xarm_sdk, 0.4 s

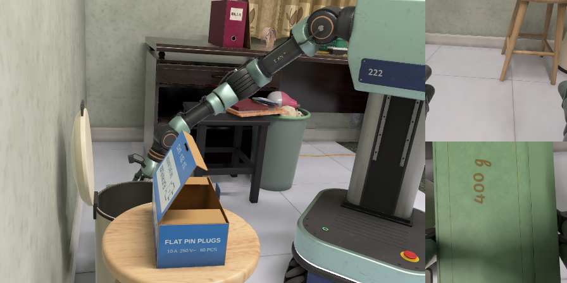R 324 -721 241, 28 -28 -92, -71 -71 0, 95, tips 0 -56 146, 12 55 147, -12 55 147. L 405 262 413, 71 -64 -29, -67 -74 -2, 126, tips 0 75 145, 12 -74 147, -12 -74 147. Camera 1233 45 838, -84 -45 -31, -50 86 9
right.set_servo_cartesian([324.1, -720.8, 241.2, -179.9, -23.6, -45.1])
right.set_gripper_position(638)
right.move_thumb(0.0, -56.3, 145.8)
right.move_index(11.5, 55.4, 146.7)
right.move_middle(-11.5, 55.4, 146.7)
left.set_servo_cartesian([405.0, 261.9, 413.3, -176.8, -72.9, -45.1])
left.set_gripper_position(850)
left.move_thumb(0.0, 75.2, 145.4)
left.move_index(11.5, -74.1, 146.5)
left.move_middle(-11.5, -74.1, 146.5)

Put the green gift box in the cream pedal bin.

right.set_servo_cartesian([333.2, -730.0, 336.3, -180.1, -14.5, -45.1])
right.set_gripper_position(536)
right.move_thumb(0.0, -38.1, 146.1)
right.move_index(11.5, 39.5, 146.8)
right.move_middle(-11.5, 39.6, 146.8)
left.set_servo_cartesian([404.7, 262.2, 413.3, -176.8, -73.0, -45.1])
